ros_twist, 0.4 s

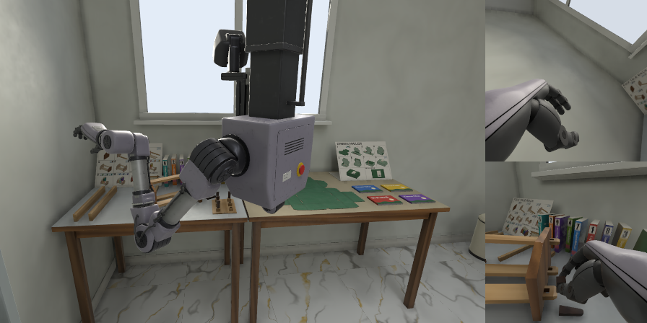R 603 -298 894, 40 38 -83, 84 -52 16, 0, tips 14 36 124, 21 56 125, 5 45 63, -12 42 56, -28 40 51. L 578 315 1223, 79 11 -61, -62 12 -78, 42, tips 15 -18 124, 23 -75 126, 5 -75 125, -13 -76 122, -34 -76 110. Base. Camera -435 702 1438, 59 -76 -28, -78 -62 2

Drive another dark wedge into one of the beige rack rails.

right_twist: {linear: {x: 0.024, y: 0.003, z: -0.012}, angular: {x: -0.03, y: -0.05, z: 0.07}}
right_gripper: {position: 0.000}
right_thumb: {thumb_x: 0.000, thumb_y: 0.000, thumb_z: 0.000}
right_index: {index_x: 0.000, index_y: 0.000, index_z: 0.000}
right_middle: {middle_x: 0.000, middle_y: 0.000, middle_z: 0.000}
right_ring: {ring_x: 0.000, ring_y: 0.000, ring_z: 0.000}
right_little: {little_x: 0.000, little_y: 0.000, little_z: 0.000}
left_twist: {linear: {x: 0.000, y: 0.000, z: 0.000}, angular: {x: 0.00, y: 0.00, z: 0.00}}
left_gripper: {position: 0.042}
left_thumb: {thumb_x: 0.000, thumb_y: 0.000, thumb_z: 0.000}
left_index: {index_x: 0.000, index_y: 0.000, index_z: 0.000}
left_middle: {middle_x: 0.000, middle_y: 0.000, middle_z: 0.000}
left_ring: {ring_x: 0.000, ring_y: 0.000, ring_z: 0.000}
left_little: {little_x: 0.000, little_y: 0.000, little_z: 0.000}
cmd_vel: {linear: {x: 0.000, y: 0.000}, angular: {z: 0.000}}
